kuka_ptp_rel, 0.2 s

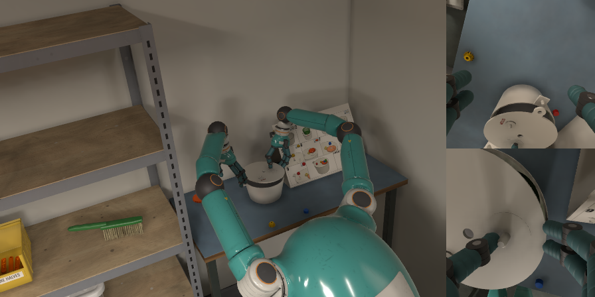R joints 146 80 -114 68 130 -84 113, 605 -354 140, 4 26 -96, -19 -94 -27, 44, tips 0 -30 145, 12 31 146, -12 31 147. L joints 154 27 -102 47 -46 89 58, 581 -79 217, 2 -17 -99, 99 14 -1, 100, tips 0 59 145, 12 -58 147, -12 -58 147. Torso joints 319. Base. Camera -607 812 1170, 71 -52 -48, -64 -76 -11

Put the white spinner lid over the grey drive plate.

R: PTP_REL {A1 0.30, A2 0.85, A3 -0.30, A4 1.59, A5 -0.87, A6 1.43, A7 4.07}
R: GRIP(28.8)
L: PTP_REL {A1 0.13, A2 0.23, A3 -0.12, A4 0.73, A5 -0.22, A6 -0.48, A7 0.41}
L: GRIP(100.2)
